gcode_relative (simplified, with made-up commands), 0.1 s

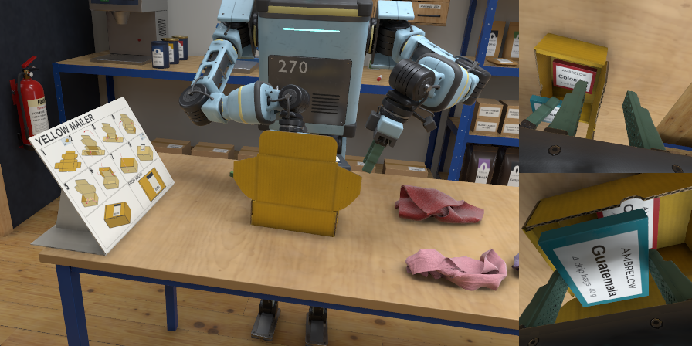R 452 -15 110, 33 -1 -94, 5 100 1, 84. L 555 184 209, -4 -31 -95, 100 -6 -2, 40. Base. Camera 1558 99 571, -91 -15 -38, -18 98 3

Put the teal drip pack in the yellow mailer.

T1 G91 G1 X6.9 Y12.2 Z-7.3 A0.0 B0.0 C0.0 S81.1
